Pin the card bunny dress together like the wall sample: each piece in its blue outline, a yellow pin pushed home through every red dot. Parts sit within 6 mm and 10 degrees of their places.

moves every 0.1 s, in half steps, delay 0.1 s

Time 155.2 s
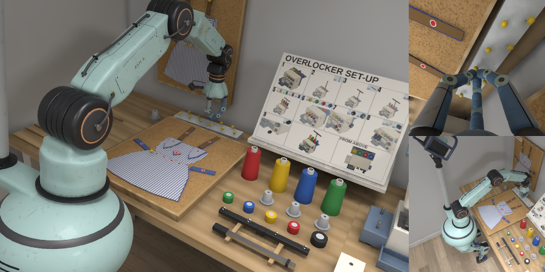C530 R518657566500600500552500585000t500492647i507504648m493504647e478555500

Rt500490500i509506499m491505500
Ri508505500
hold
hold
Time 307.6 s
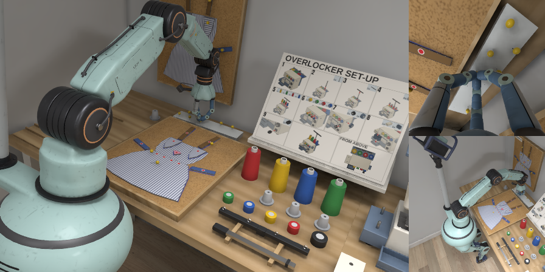C530 R507663572500600500552500586003t500490645i508505644m492505644e473558504

Rt500491502i509505503m492505502
R500504500i505503502m495503501
R500506500t500499500
hold
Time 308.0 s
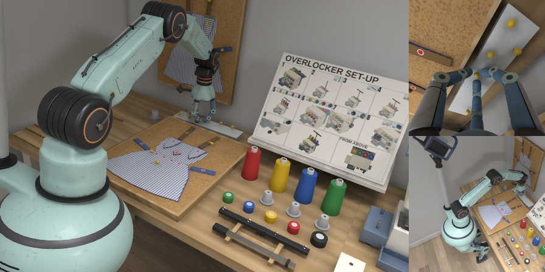C530 R507664572500600500552500586020t500482647i516509647m484509646e474559504

R500502500
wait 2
Rt500502500i497498499m502499500
Rt500505500i495497499m504498500
Ri495497500
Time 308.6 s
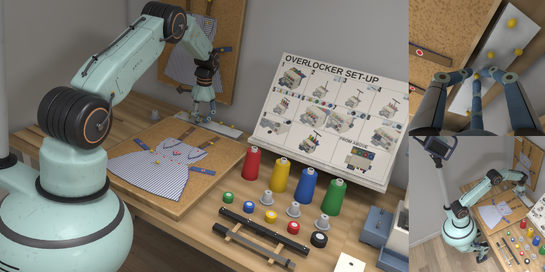C530 R507664572500600500552500586016t500484647i514508647m485508647e474559504

Rt500505500i496497500m504498500
Rt500505500i496498500m504497500
Rt500505500i495497500m504497500
Rt500501499i497498498m502499498
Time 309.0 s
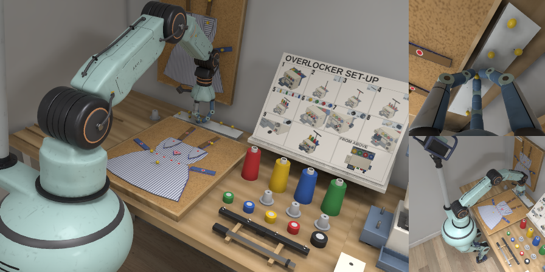C530 R507664572500600500552500586008t500489647i510506647m488507647e474559504

Rt500504497i493496496m507496496
Rt500507495i490494493m511494493
Rt500508496
Ri490494494
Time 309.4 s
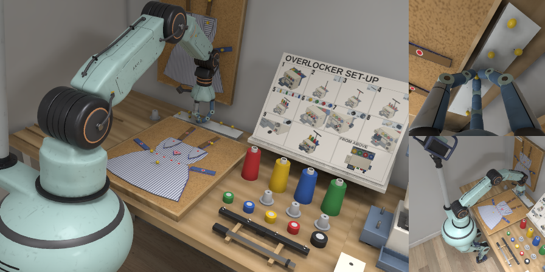C530 R507664572500600500552500586006t500489646i509505646m489506646e474559504

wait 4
R500502500
hold
hold
hold
R500504500
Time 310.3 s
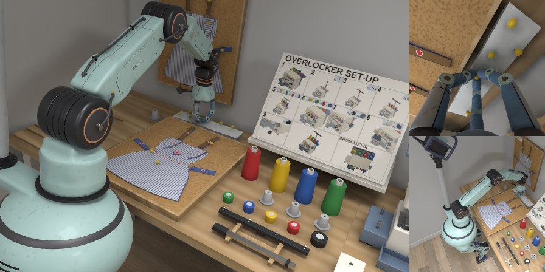C530 R507664572500600500552500586006t500490646i509505646m489506646e474559504

hold
hold
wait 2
R500504500
R500506500
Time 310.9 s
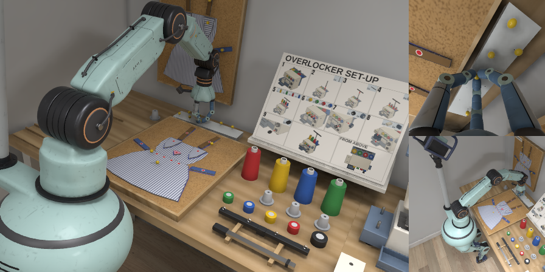C530 R507664572500600500552500586006t500490646i509505646m489506646e474559504

hold
hold
hold
R500506500
R500508500
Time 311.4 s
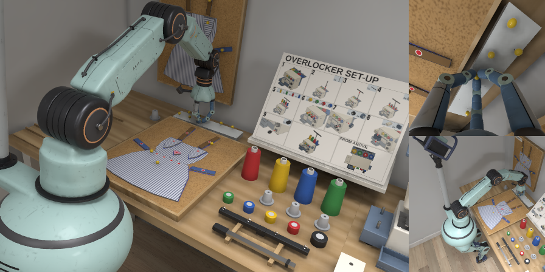C530 R507664572500600500552500586006t500490646i509505646m489506646e474559504

hold
hold
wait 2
R500510500
hold
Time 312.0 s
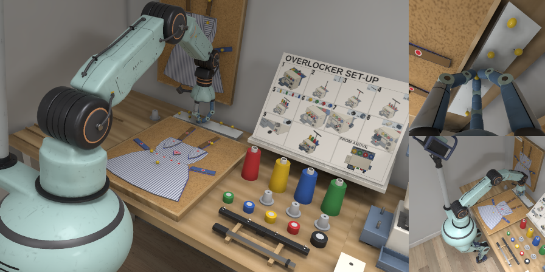C530 R507664572500600500552500586006t500490646i509505646m489506646e474559505

hold
hold
R500504497
R500500497
R500496500
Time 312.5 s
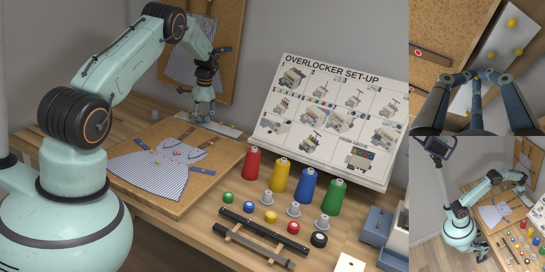C530 R507664572500600500552500586006t500490646i509505646m489506646e474559504

R500490500
R500482500
R500478500
R500476500
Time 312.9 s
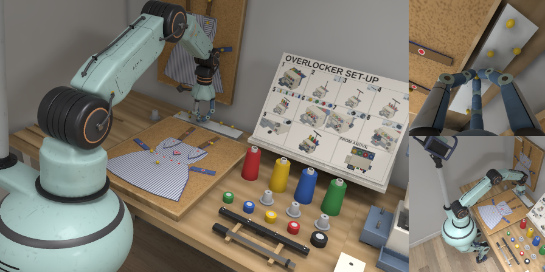C530 R507661572500600500552500586006t500489646i509505646m489506646e473557504

R500476500
R500484500
R500492500
hold
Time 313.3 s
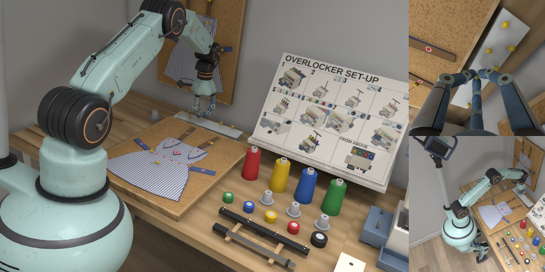C530 R507657572500600500552500586006t500489646i509505646m489506646e473555503

hold
hold
R493490487
R484482468
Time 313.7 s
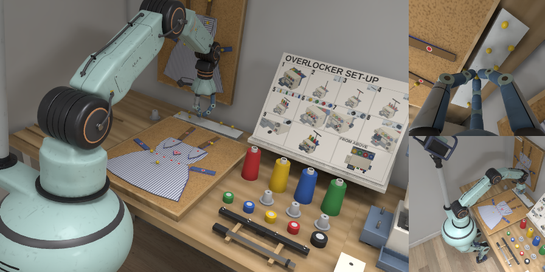C530 R507656571500600500552500586006t500489646i509505646m489506646e472553502

R473486444501500498500i490495494m510496495
R463496426
R460500421501500498500
R462502425500500497500
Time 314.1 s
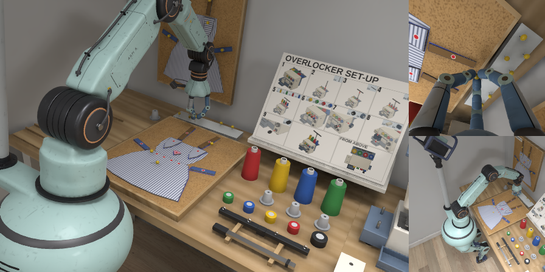C530 R500655557501600501552498586006t500490646i509505646m489506646e468539494

R471502440500500497500
R481500460
R490500480
hold
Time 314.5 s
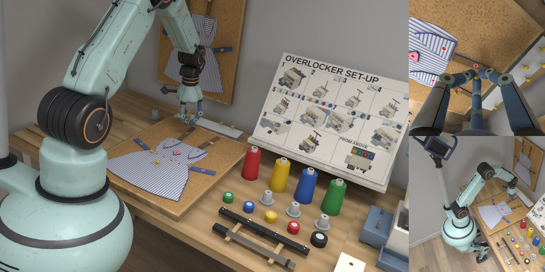C530 R495655547502600502552497586006t500490646i509505646m489506646e466533489

hold
hold
hold
R500510503
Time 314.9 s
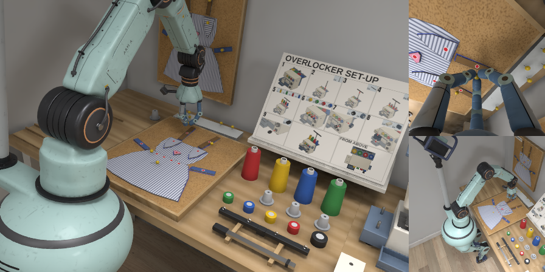C530 R495655547502600501552498586006t500490646i509505646m489506646e466533489

R500518503501500498500
R500520503
R500516500
R500510500
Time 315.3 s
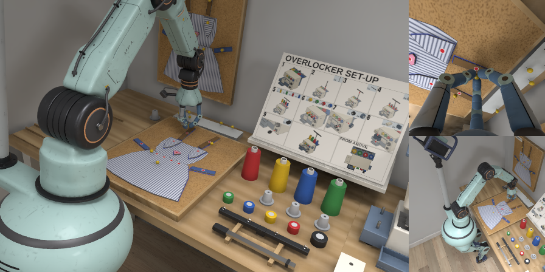C530 R495659548503600502552497585006t500490646i509505646m489506646e466535491

hold
R500502500
hold
hold
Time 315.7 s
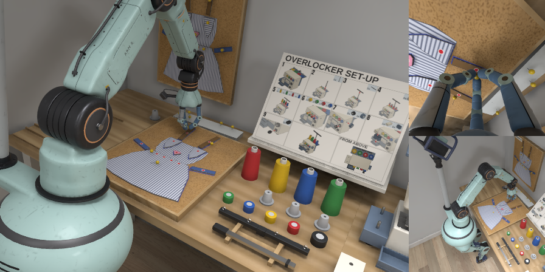C530 R495659548503600502552497586006t500490646i509505646m489506646e467535491

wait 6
R500502500
hold
hold
hold
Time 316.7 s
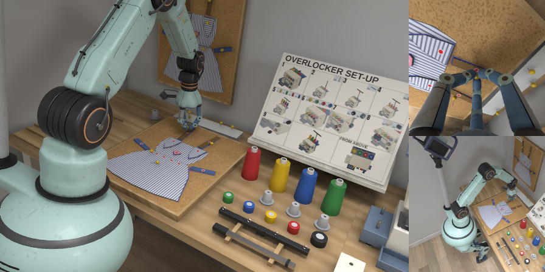C530 R495660548503600502552497586006t500490646i509505646m489506646e467535491

hold
Ri489496494
R500502500
hold
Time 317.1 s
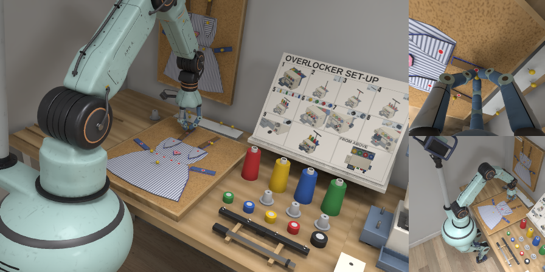C530 R495660548503600502552497586006t500490646i509506646m489506646e467536491

hold
hold
hold
R500502500
hold
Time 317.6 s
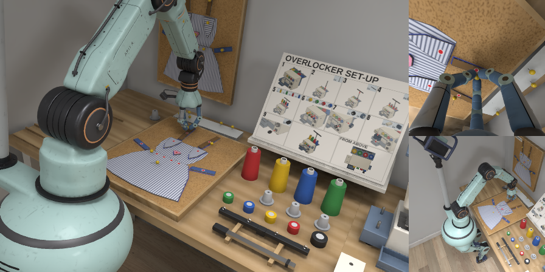C530 R495660548503600502552497586006t500490646i509506646m489506646e467536491

hold
hold
R500498500
R502494501
R507486510
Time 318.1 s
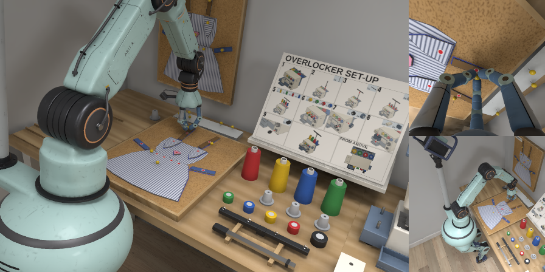C530 R495660548503600502552497586006t500490646i509506646m489507646e467535491

R513480523
R519486540
R524496557
R527504566i490495494m512495494
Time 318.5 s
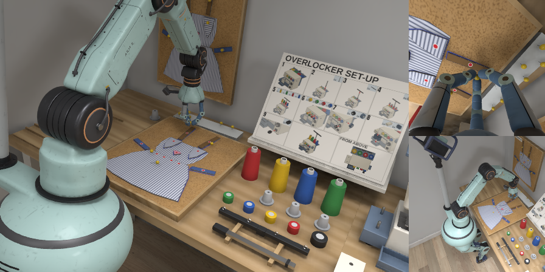C530 R498657554503600502552497586006t500490646i509506646m489507646e468539494

R528506565
R526508558
R523510548
R519512537
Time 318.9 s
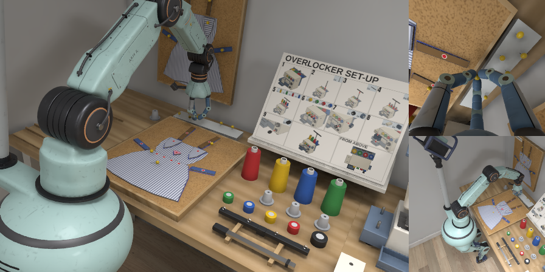C530 R504658568503600501552498586007t500490646i509506646m489507646e471550501

R515510527
R507506513
hold
hold
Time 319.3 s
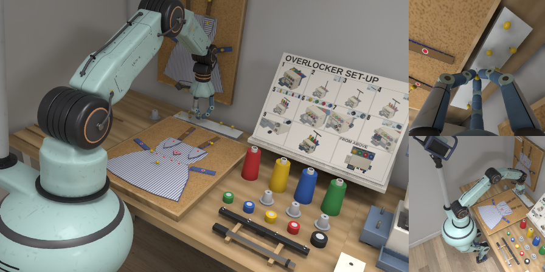C530 R507660572503600501552497585007t500490646i509506646m489507646e472554503

R503504500
R504510498
R504510498
R501504498
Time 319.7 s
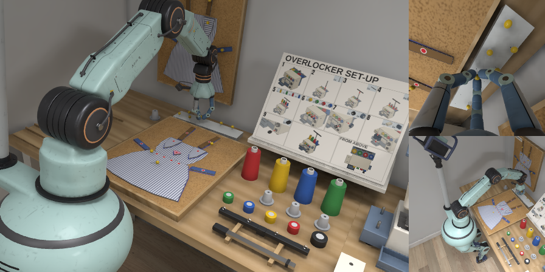C530 R507661572503600502552497585007t500490646i509506646m489507646e472555503

hold
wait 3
R500502500
R500504500
R500504500
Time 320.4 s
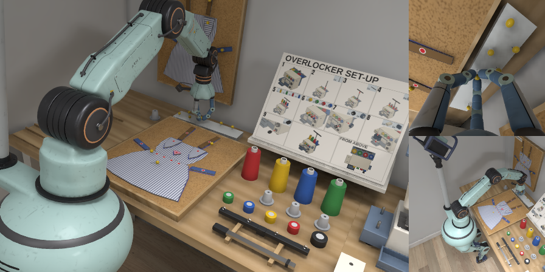C530 R507661572503600502552497585007t500490646i509506646m489507646e472555503

R500504500
hold
R500502500
R500500500
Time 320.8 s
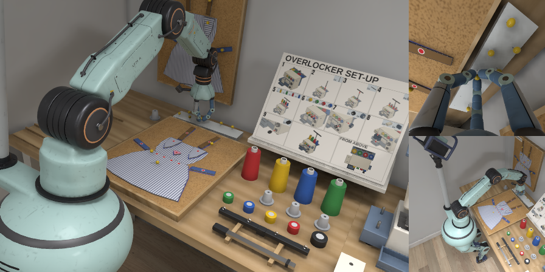C530 R507662572503600502552497585007t500490646i509506646m489507646e472556503

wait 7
R502500501
hold
hold
R500502500
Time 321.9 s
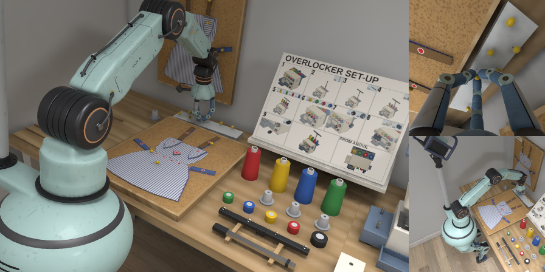C530 R507662572503600502552497585007t500490646i509506646m489507646e473556503

hold
R500504500
hold
R500500500
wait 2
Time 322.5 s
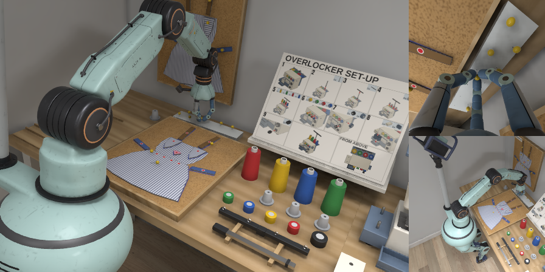C530 R508662572503600502552497585007t500490646i509506646m489507646e473556503

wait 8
Rt500506497i489496495m513495493
hold
hold
hold
R498502499
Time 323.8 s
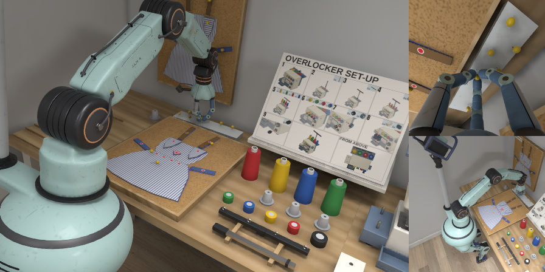C530 R507662572503600502552497585007t500490646i510506646m489507646e473556503

hold
hold
hold
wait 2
R500498500
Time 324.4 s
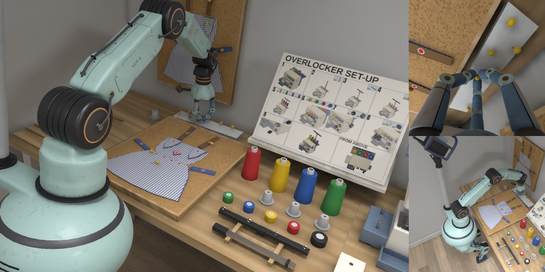C530 R507662572503600502552497585007t500490646i510506646m489507646e473556503

hold
R499498502
hold
hold
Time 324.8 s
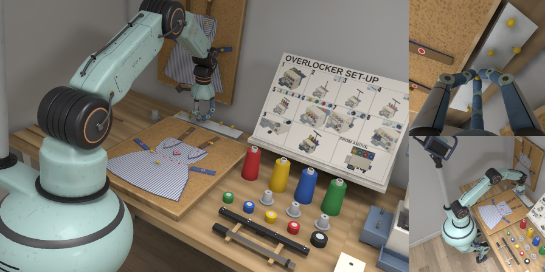C530 R507662572503600502552497585007t500490646i510506646m489507646e472555503

hold
R501494498
R501490498
R500494500
hold
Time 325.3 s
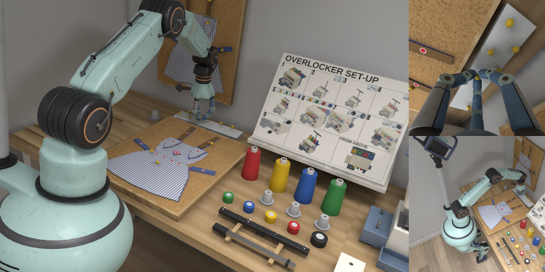C530 R507660572503600502552497585007t500490646i510506646m489507646e472555503

hold
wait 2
R502502501
R502504501
hold
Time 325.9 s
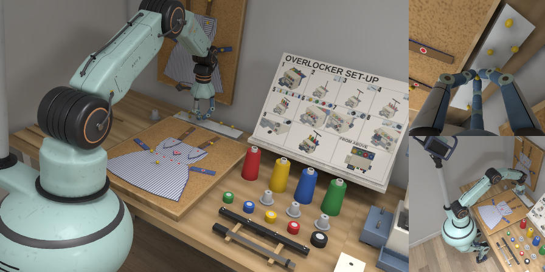C530 R507661572503600502552497585007t500490646i510506646m489507646e472555503

R500504500
hold
hold
hold
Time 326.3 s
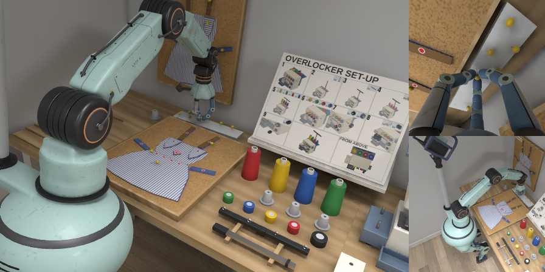C530 R507661572503600502552497585007t500490646i510506646m489507646e472555503

R501502498
hold
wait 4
R500502500
R500504500
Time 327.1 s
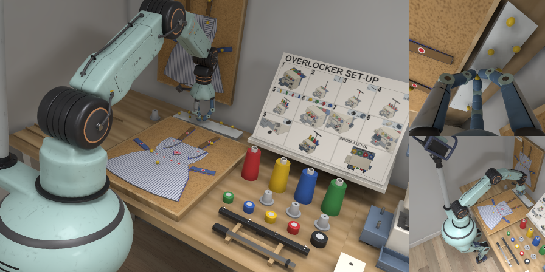C530 R508662572503600502552497585007t500490646i510506646m489507646e473556503

hold
R500500500
hold
hold
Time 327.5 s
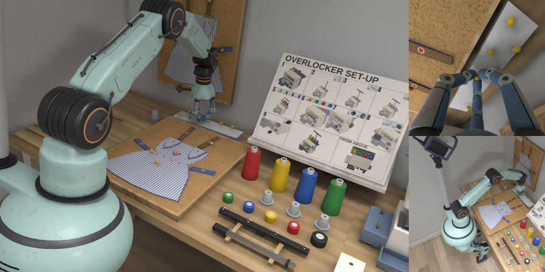C530 R508662572503600502552497585007t500490646i510506646m489507646e473556503

Rt500505497i488495493m512494493
hold
hold
R500498500
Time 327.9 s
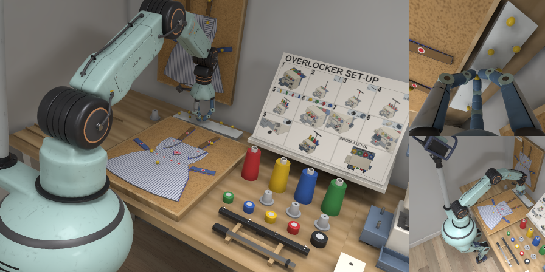C530 R508662572503600502552497585007t500490646i509506646m489507646e473556503

R500496500
hold
R498498499
R497500500
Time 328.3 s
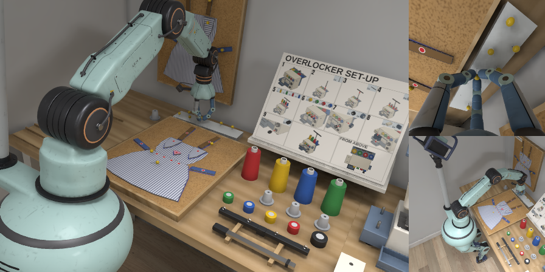C530 R507661572503600502552497585007t500490646i509506646m489506646e472555503

R499502502
hold
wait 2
R500502500
hold
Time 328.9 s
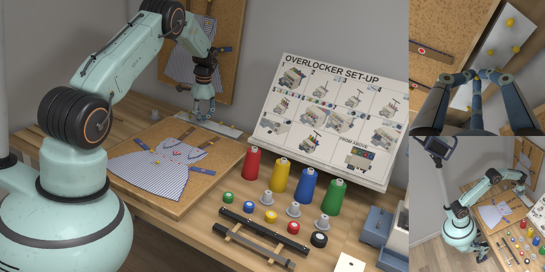C530 R507662572503600502552497585007t500490646i509506646m489506646e472555503

R500504500
hold
R500504500
R500504500
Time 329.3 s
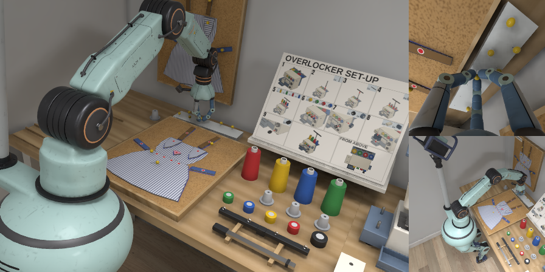C530 R507662572503600502552497585007t500490646i509506646m489506646e473556503

hold
hold
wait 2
R498502499
R498504499499500502500
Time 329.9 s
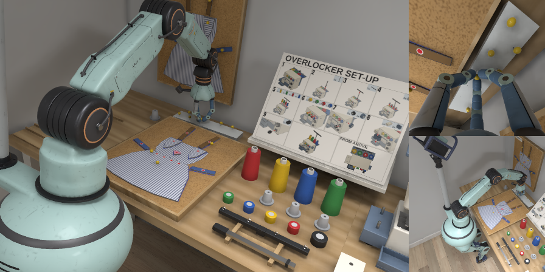C530 R507663572503600502552497585007t500490646i509506646m489506646e473556503

R500504500
R500506500499500502500
R500504500
hold
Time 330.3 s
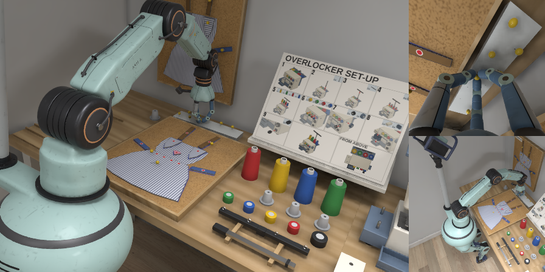C530 R507664572502600501552498585007t500490646i509506646m489506646e473557504

Rt500505498i489496495m513495493
hold
hold
Rt500503499i494498497m507497497
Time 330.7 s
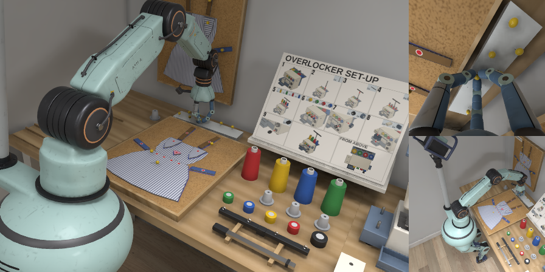C530 R507664572502600501552498586007t500489646i510506646m489507646e473557504

Rt500500499i500500499m500499500
Rt500498500i502501500m498501500
Rt500496500i503502500m496502500
Rt500496500i503502500
hold
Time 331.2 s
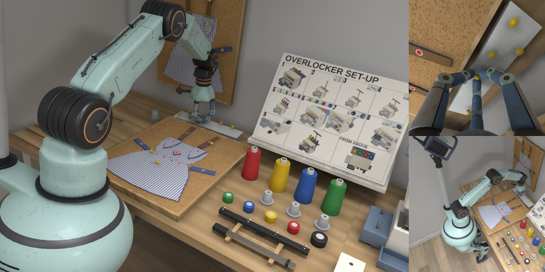C530 R507664572502600501552498586013t500486646i512507646m487508646e473557504

Rt500497500i503501500
Ri502501500
R500498500499500502500
R499494502498500503500
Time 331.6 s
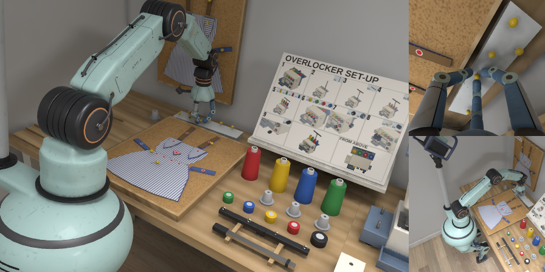C530 R507664572501600501552499586018t500483646i515509646m485509646e473557504

hold
R500500500
R500504500t500499500
hold
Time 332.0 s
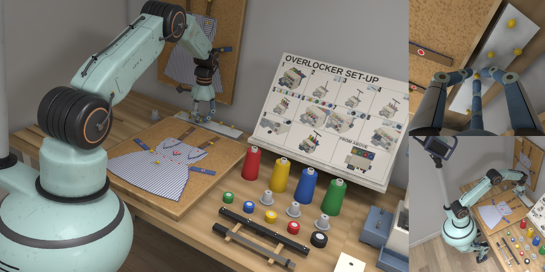C530 R507663572500600500552500586019t500483646i515509646m485509646e473558504

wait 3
R500498500t500504500i496498500m504498500
hold
Ri496498500m504498500
Rt500504501i496498500m504497500
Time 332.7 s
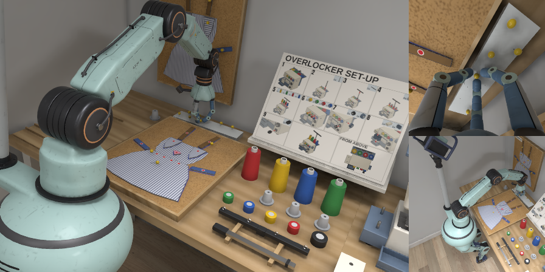C530 R507663572500600500552500586013t500485646i512507647m488507647e473558504

Rt500504501i496498500m504497500
Rt500504500i496497500m504497500
Rt500501499i499499499m502499499
Rt500504498i495497497m506497497
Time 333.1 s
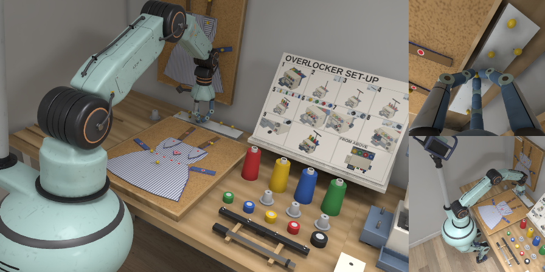C530 R507663572500600500552500586007t500488647i510506647m490505648e473558504

Rt500507496i491495494m510495494
Rt500509495i489494493m511494493
Rt500508496
hold
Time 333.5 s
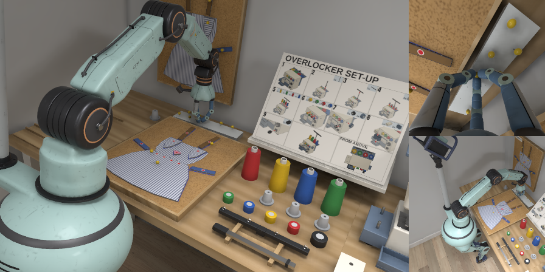C530 R507663572500600500552500586005t500489646i509505646m491505646e473558504

hold
hold
R500496500
R500492500
